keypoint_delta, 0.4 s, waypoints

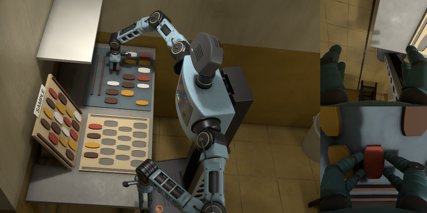R -93 1604 1435, 0 100 0, -2 0 -100, 33, tips 19 -24 131, 19 25 131, -19 25 131, -19 -24 131. L 88 1457 588, 0 100 0, -20 0 98, 112, tips 19 66 131, 19 -66 131, -19 -66 131, -19 66 131. Base. Camera 1628, 9 81 58, 99 -11 0

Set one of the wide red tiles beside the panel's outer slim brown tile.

R500469483499499484500499514t500506499i500489497m500489497r500510497 L500500500 B500500500
